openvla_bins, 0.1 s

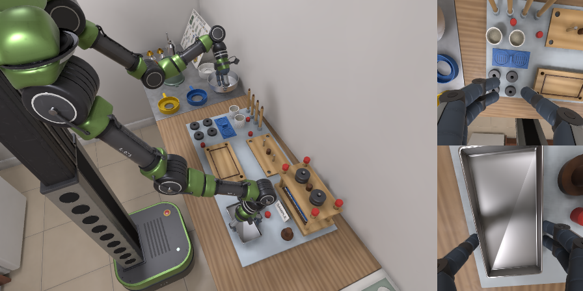R 112 334 1080, 6 64 77, 93 -32 20, 85, tips 0 -51 145, 12 51 147, -12 51 147. L 24 -301 1282, 4 65 76, 34 71 -62, 30, tips 0 24 145, 12 -23 146, -12 -23 146. Base. Camera 1085, -4 -65 -76

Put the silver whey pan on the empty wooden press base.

129 111 130 130 126 117 142 128 128 128 128 128 128 128 128 128 128 128 128 128 128 128 60 128 128 128 128 128 128 128 128 128 128 128 128
